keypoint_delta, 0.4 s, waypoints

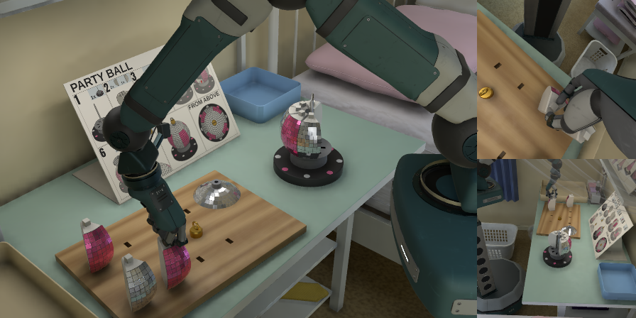R -154 697 828, -28 87 40, 66 48 -58, 1, tips 16 40 122, 17 69 108, 6 44 74. Base. Camera 833, -1 55 84, 100 1 0

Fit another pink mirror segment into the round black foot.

R500508499497496505502501499t500499501i500500500m500500500 B500500500
